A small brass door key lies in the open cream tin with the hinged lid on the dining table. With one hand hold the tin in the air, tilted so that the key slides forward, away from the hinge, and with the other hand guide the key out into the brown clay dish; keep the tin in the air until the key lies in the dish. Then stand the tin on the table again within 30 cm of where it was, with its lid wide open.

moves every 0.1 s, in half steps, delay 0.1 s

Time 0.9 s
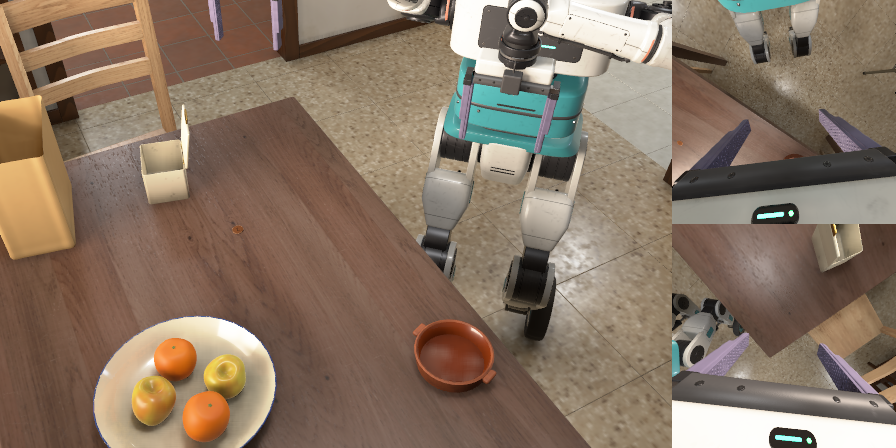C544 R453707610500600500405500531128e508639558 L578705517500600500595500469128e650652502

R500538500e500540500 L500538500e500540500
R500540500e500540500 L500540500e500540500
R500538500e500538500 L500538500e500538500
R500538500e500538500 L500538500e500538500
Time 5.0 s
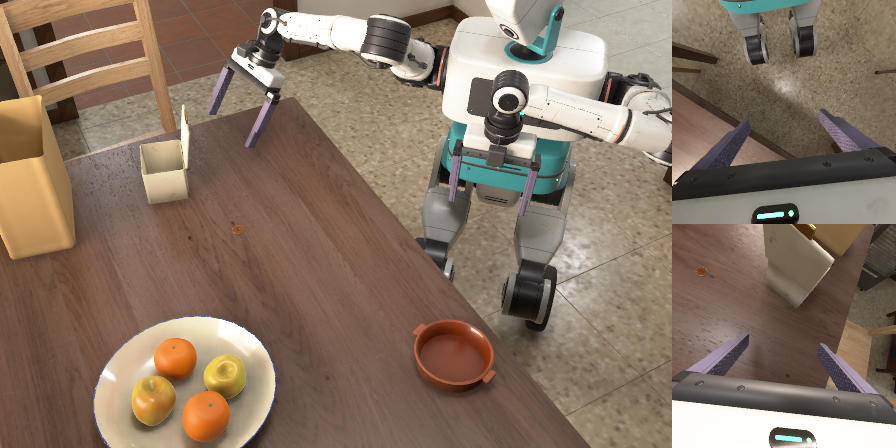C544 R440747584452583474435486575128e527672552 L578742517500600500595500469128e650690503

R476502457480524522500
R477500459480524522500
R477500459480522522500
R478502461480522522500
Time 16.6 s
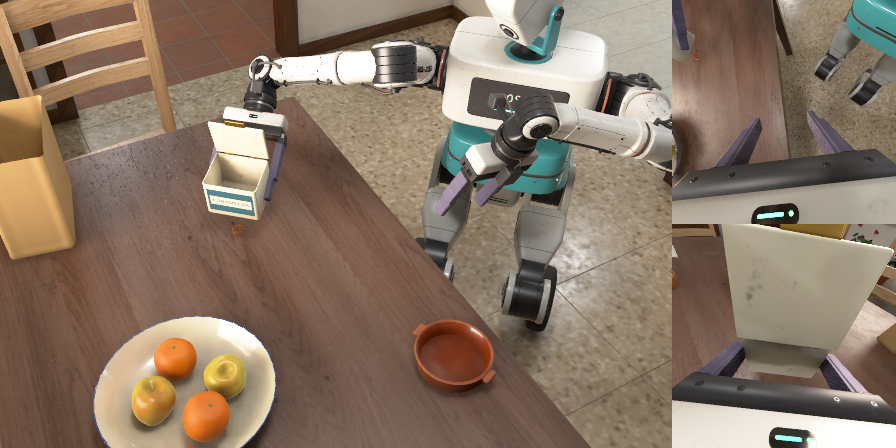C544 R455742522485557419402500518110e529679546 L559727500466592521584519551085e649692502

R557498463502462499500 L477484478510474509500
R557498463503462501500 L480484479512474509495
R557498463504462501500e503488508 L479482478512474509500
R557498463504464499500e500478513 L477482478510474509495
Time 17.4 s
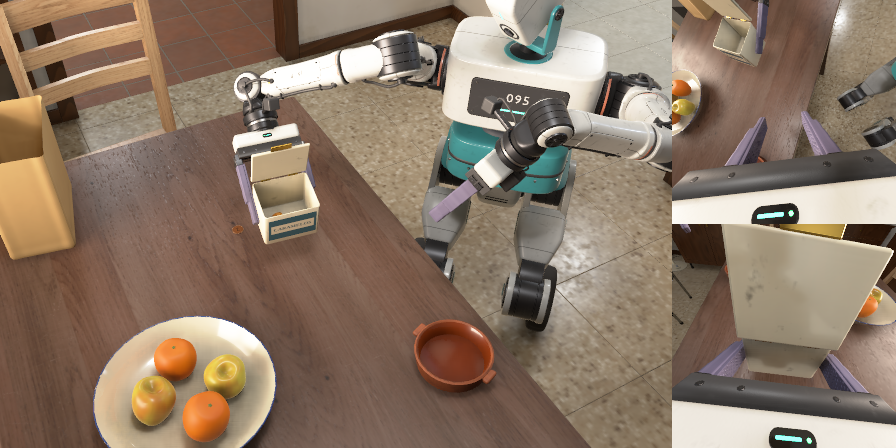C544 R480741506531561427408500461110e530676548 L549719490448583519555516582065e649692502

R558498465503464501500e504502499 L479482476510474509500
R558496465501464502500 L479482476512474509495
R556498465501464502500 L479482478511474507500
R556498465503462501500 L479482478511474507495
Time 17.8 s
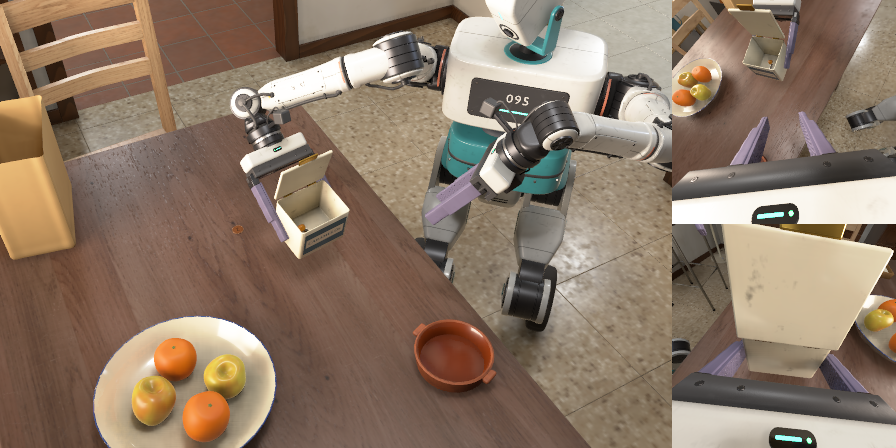C544 R493741498549563440423500437110e531677547 L544715485440578515537511592056e648692502

R556498465503462501500 L479482478510474509500
R556500467501464504500 L481482475510476509495
R556498467501464502500 L481482477509476507500e499488504
R554500466501464502500 L482484479509476507500
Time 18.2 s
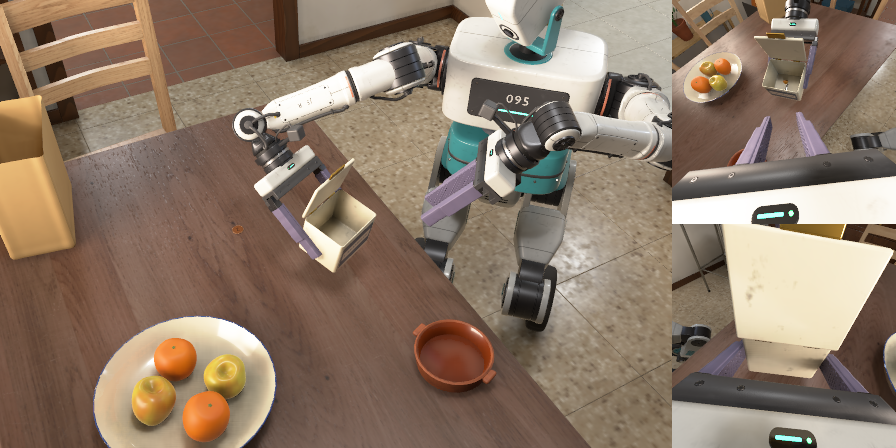C544 R505741491563566458444500417110e532682544 L540711480433574508518505598046e648690503

R554500466501464502500 L486486484508480506500
R554498466499464503500 L489490487506486504500
R554498468499464503500 L493494492503492503500
R553500469501464502500
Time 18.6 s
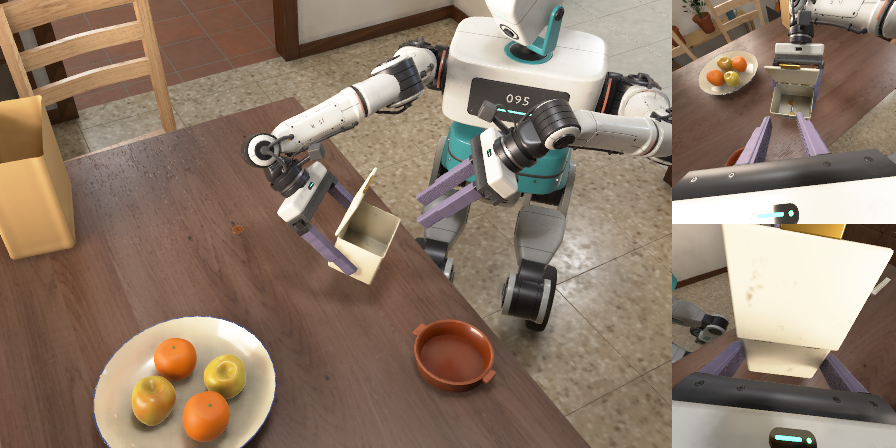C544 R517741483570568478470500404110e530688542 L537709476430571503505500600046e647689503

R547500471501468502500
R540498475499474503500
R528496482498482501500
R516498490498490501500
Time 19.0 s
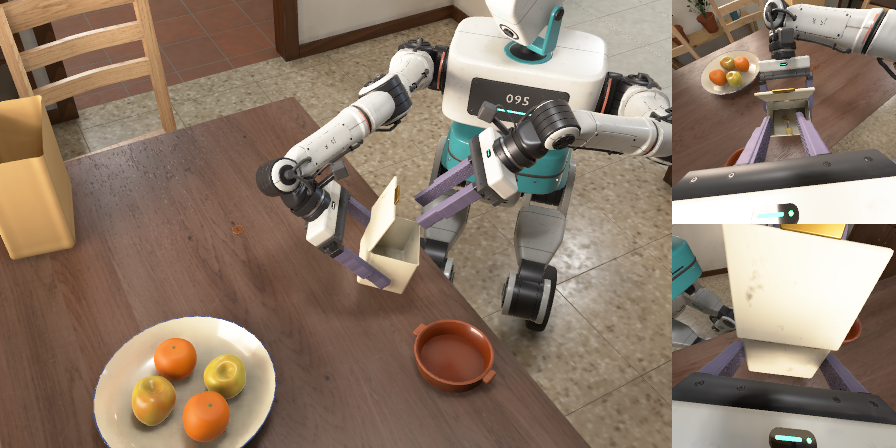C544 R527741477572570496493500400110e523698541 L537709476429571503504500600046e648689503

R505498496
R503498497499500498500
hold
L498500501
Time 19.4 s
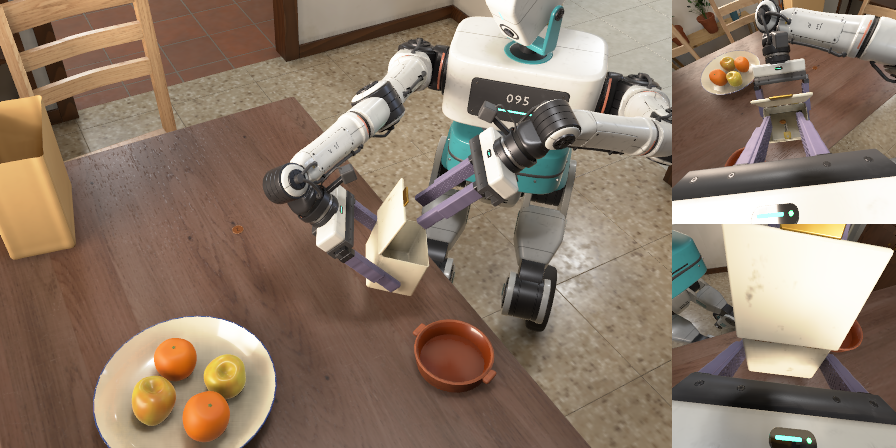C544 R528741476572569497496500400110e521699541 L537709476429571503504500600046e648689503

R501498502
R501498502499500504500
R502500499500500511500
R504502499502500516500
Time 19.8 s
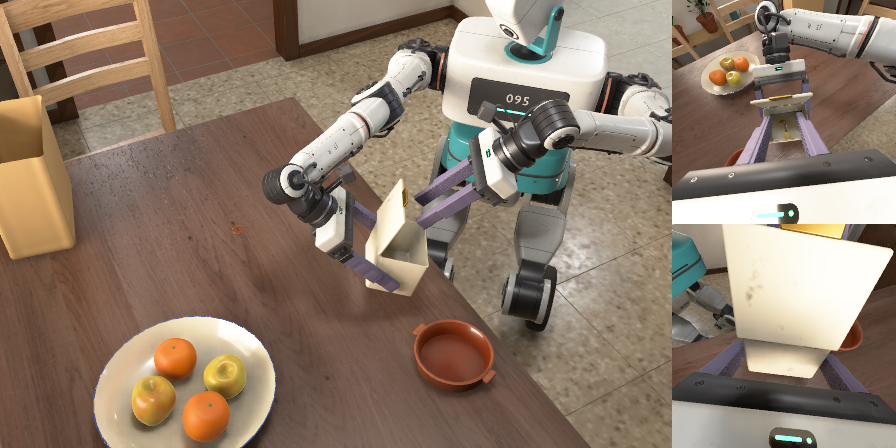C544 R528741476571571497496500400110e524697540 L537709476429571503504500600046e647689503

R504504501502500523500
R504502501500498525500
R503500501500498525500
R503502501502500523500
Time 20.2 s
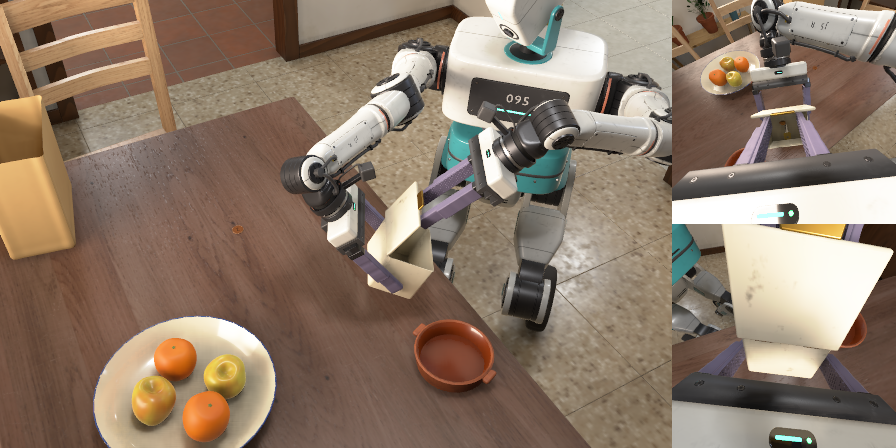C544 R529742476558582498496500400110e535692539 L537709476429571503504500600046e647689503

R503502501501500521500
R502500499502500516500
R502500499501500508500 L502504499
L508518499499500496500
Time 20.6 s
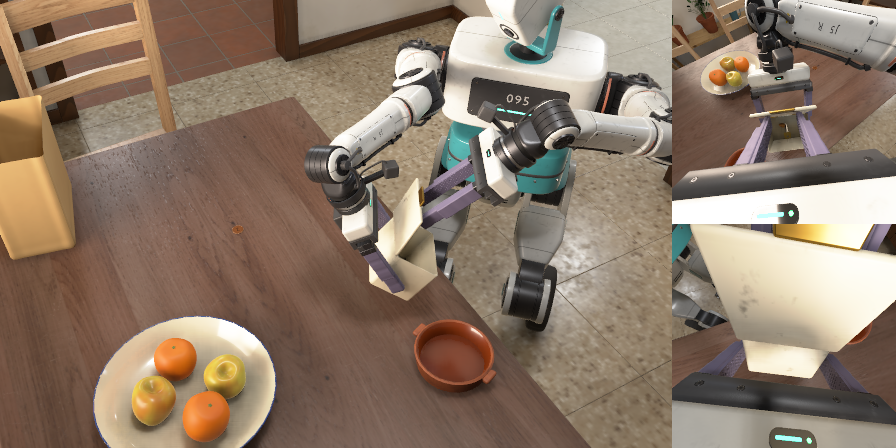C544 R529742476546589498496500400110e541690539 L537709476430571503504500600046e648690503

L517536500499500490500
L528558501500500483500
L534570499500500481500
L531562498500500483500
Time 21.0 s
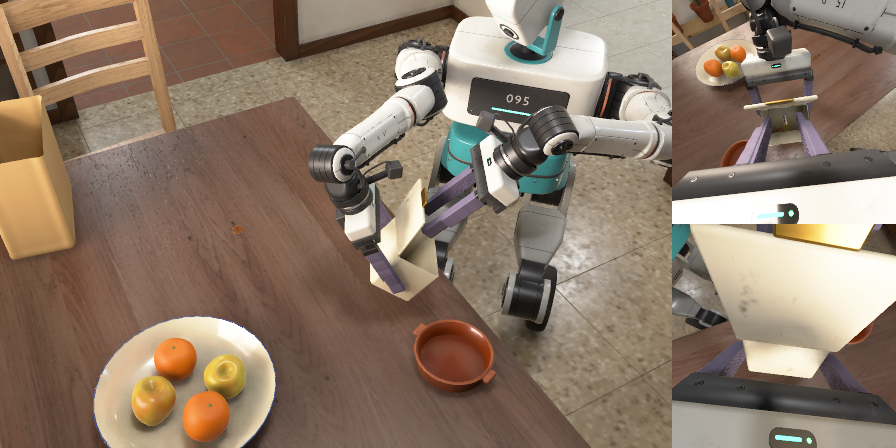C544 R530743476546589498496500400110e542690539 L541718476436577503504500600046e650692502

L523546500500500487500
L513526502499500492500
hold
hold
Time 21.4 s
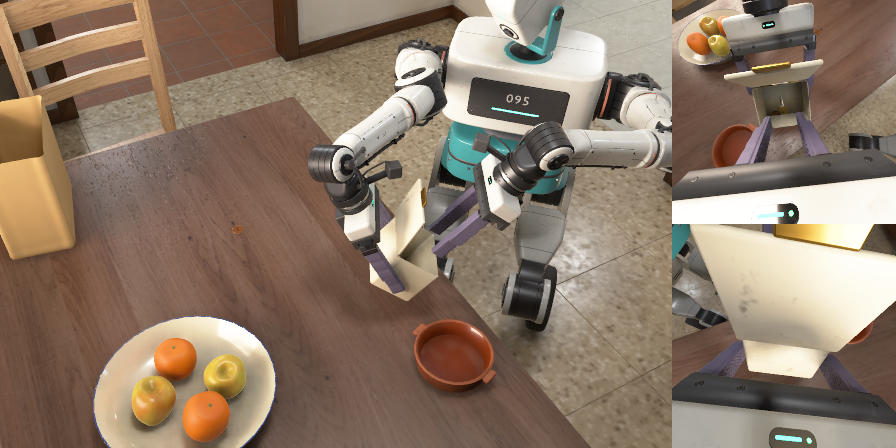C544 R530743476546589498496500400110e542690539 L546727476443582502504500600046e651693501

hold
hold
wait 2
L485510499500500500489
L467524497500500500478
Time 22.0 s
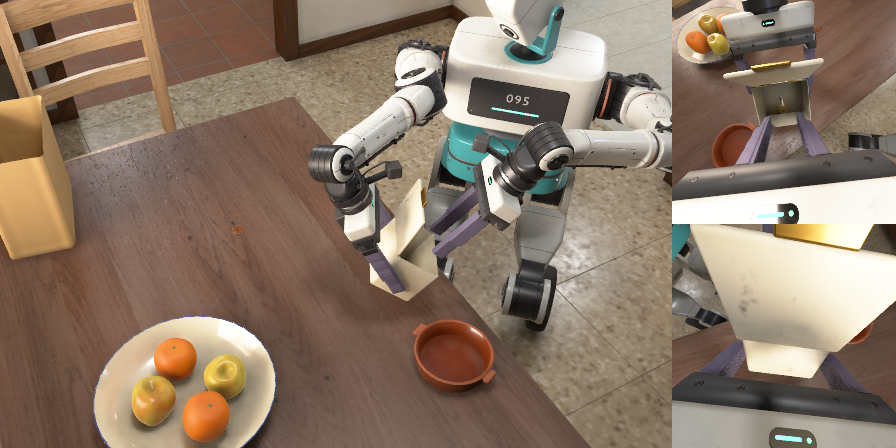C544 R530743476546589498496500400110e542690539 L545727476443582502504500600046e650693501

L450542496
L442554497
L444558498
L453556500
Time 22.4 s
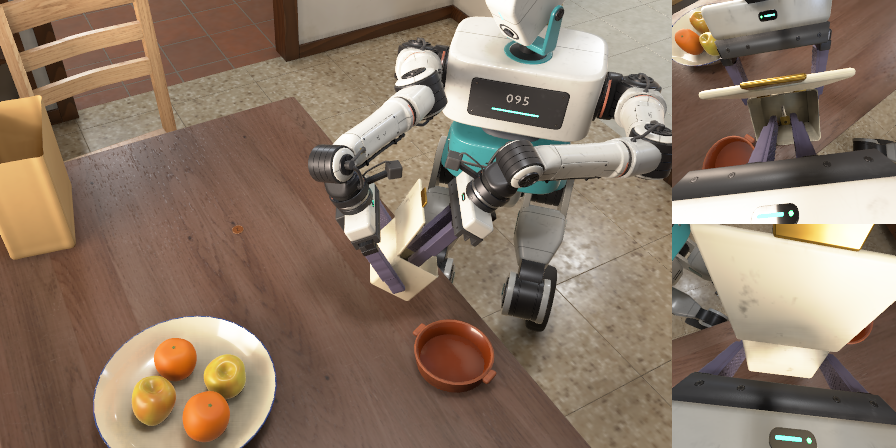C544 R530743476546589498496500400110e542690539 L533738475443582503504500600024e639698503

L466544501
L477530502
L487516500
L494508500
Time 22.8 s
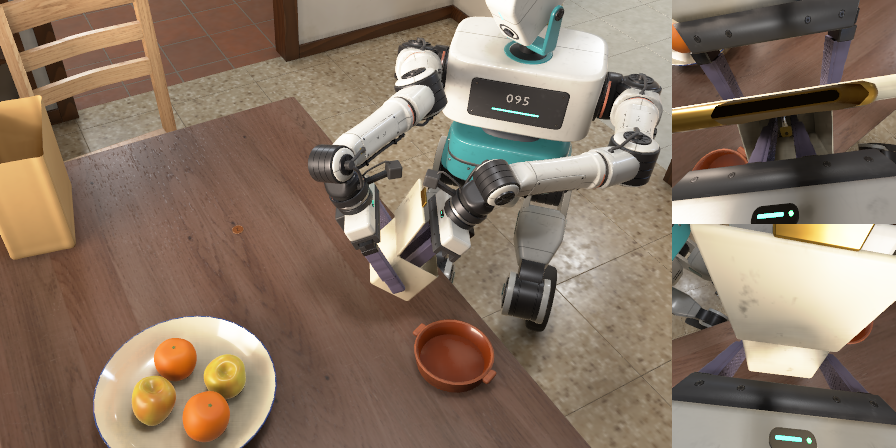C544 R530743476546589498496500400110e542690539 L527746475443582502504500600024e634702504

hold
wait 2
L498502501
hold
L498502501
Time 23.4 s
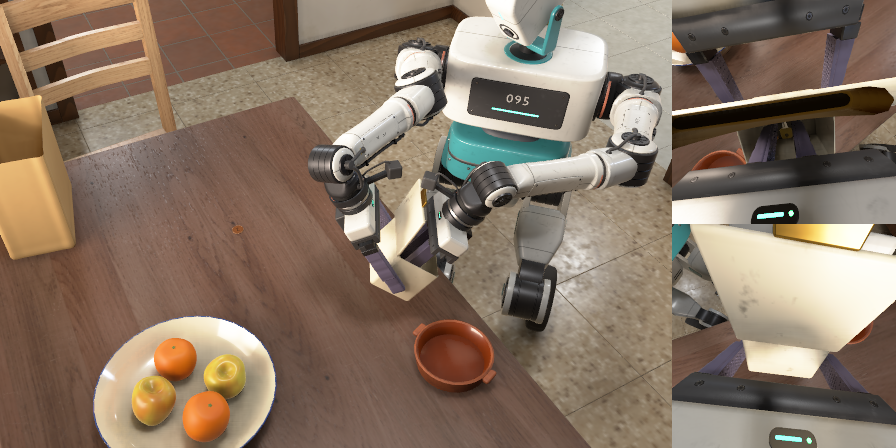C544 R530743476546589498496500400110e542690539 L527746475443582502504500600024e634703504

hold
L500502500
hold
L500502500500500500476
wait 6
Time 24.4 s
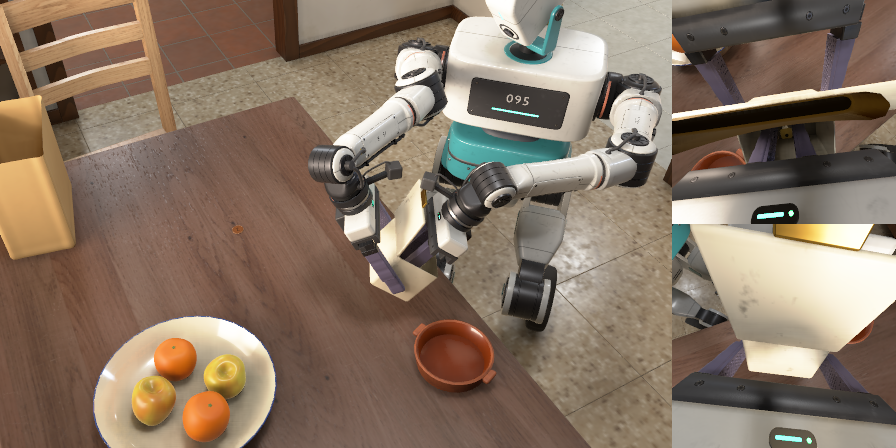C544 R530743476545589498496500400110e542690539 L527746475443582502504500600019e634703504

hold
hold
hold
L502496499
L506486500
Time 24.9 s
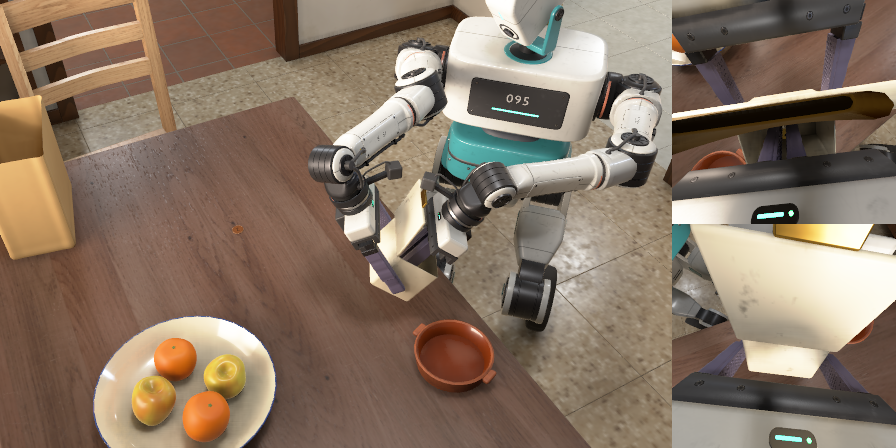C544 R530743476546589498496500400110e542690539 L527746475443582502504500600007e634703504

L517468500
L527450499
L540432499
L547422496
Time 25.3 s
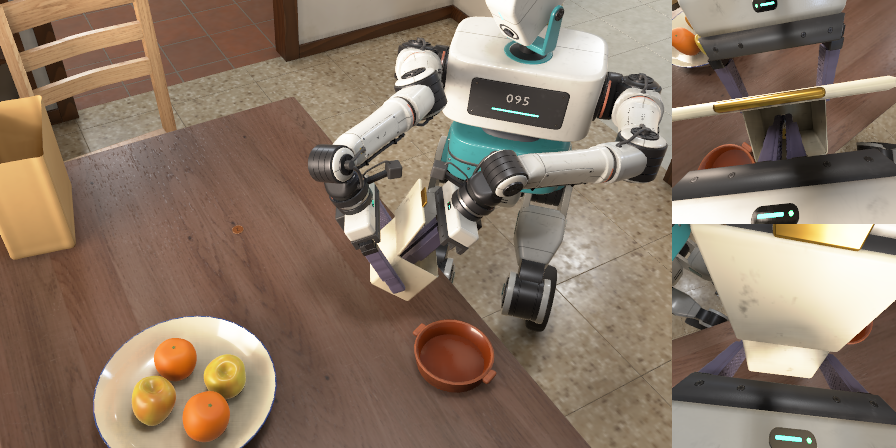C544 R530743476546589498496500400110e542690539 L533736475443582502503500600007e639697503

L547428483499494496500
L542444468498486494500
L533466450495478493500
L525488434492472490500
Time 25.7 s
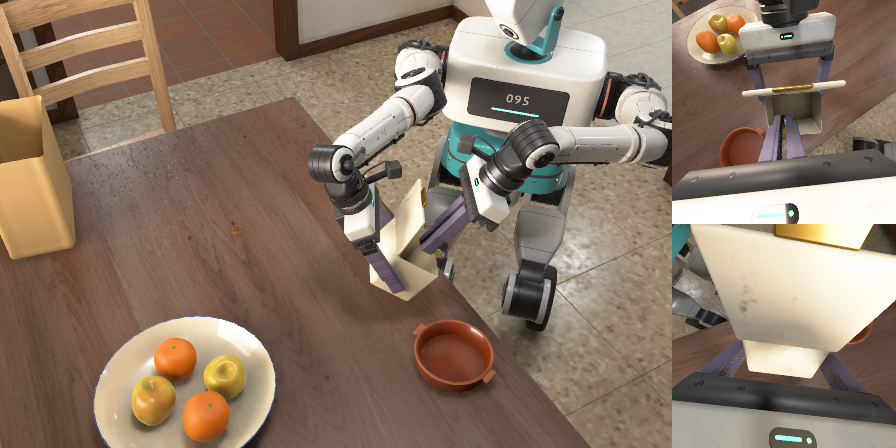C544 R530743476546589498496500400110e542690539 L542724468445584495494502600007e642690504

L521510427492468488500
L518524426492468488500
L518546426490468489500
L517566428490468489500
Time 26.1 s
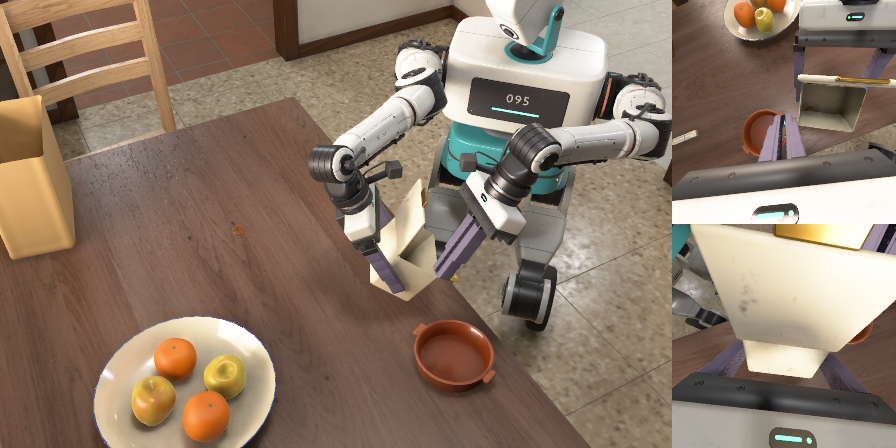C544 R530743476546589498496500400110e542690539 L546729452457587478471509595007e636690507

L518574432492470490500
L519572438493472492500
L512560451494478494500
L510542467494486496500
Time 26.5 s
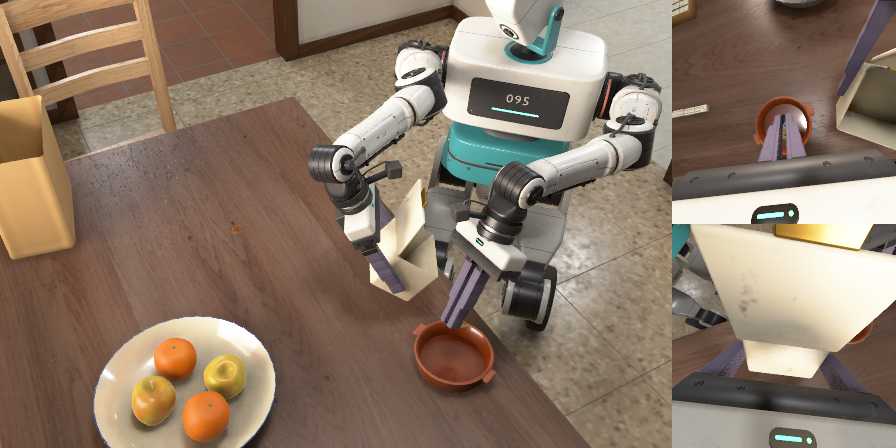C544 R530743476546589498496500400110e542690539 L550744439468588466453516587007e631697507

L505520483497492497500
hold
hold
hold
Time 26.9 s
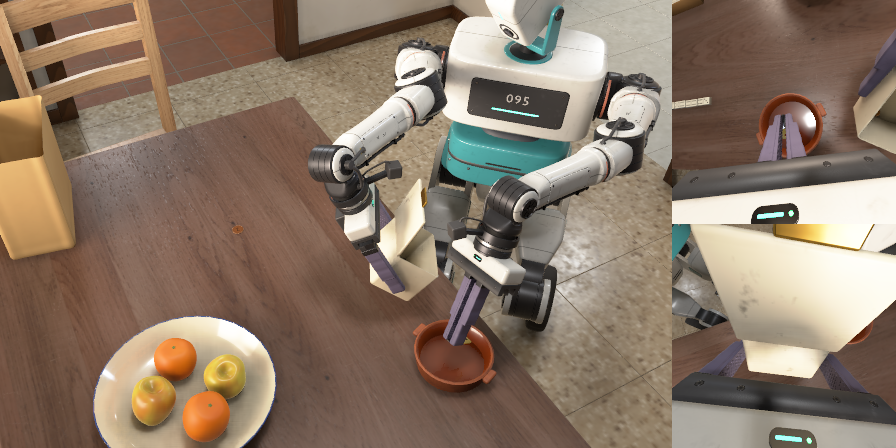C544 R530743476546589498496500400110e542690539 L551747437470588464450518585007e629698507

hold
L500516500
L500534500
L500546500
L500546500
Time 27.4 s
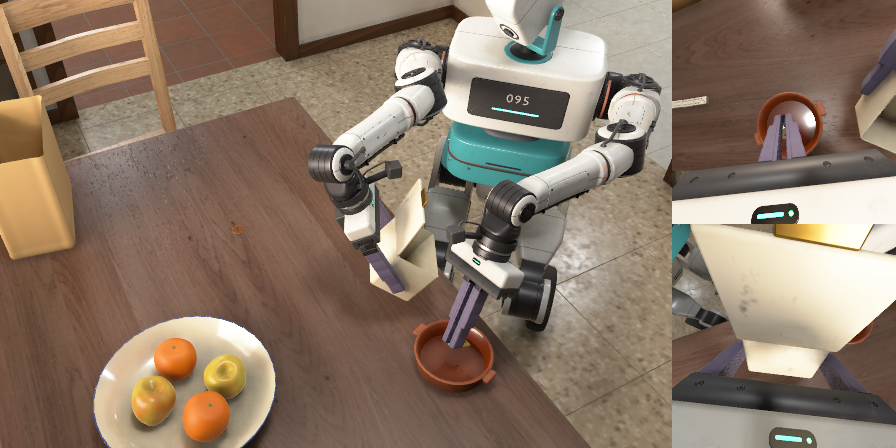C544 R530743476546589498496500400110e542690539 L550752437470588464450518585007e631701506

L500534500
L500520500500500500513
L500508500
hold
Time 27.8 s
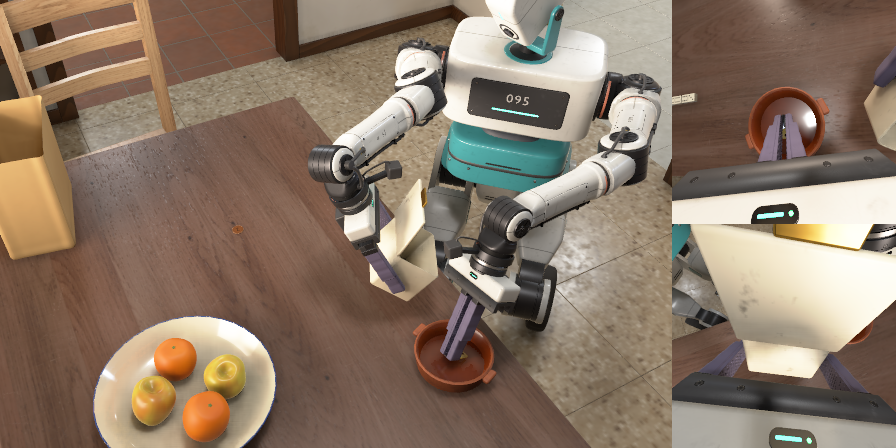C544 R530743476546589498496500400110e542690539 L550759436471588464450518585007e632703505

hold
hold
hold
R491498510499504498500 L501488502
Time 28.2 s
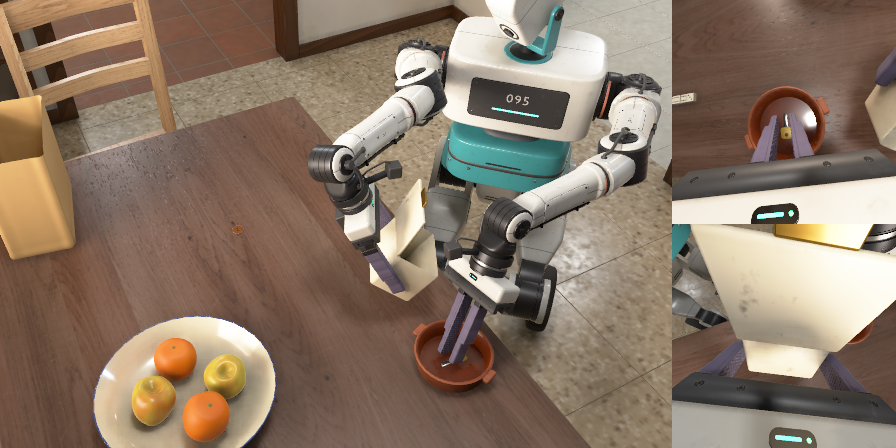C544 R530743476546589498496500400110e542690539 L550759436470588464450518585020e632703505

R478498521499510496500 L503474501
R460496537499516490500e502468516 L505452502
R447496553499522485500e490460520 L512434504
R436496565498528484500e484462521 L524418508
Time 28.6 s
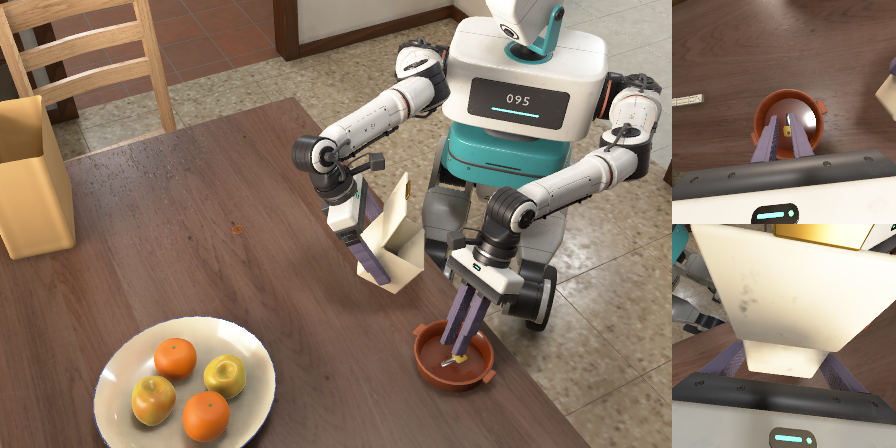C544 R522742484551585491484499401110e542684541 L552749437470588464450518585020e632698505

R431496569497530484500e471458525 L537418510
R429496570497530484500e459462527 L539428509
R430498571496528482500e454472527 L533444510
R429500570494528483500e450478526 L521468505
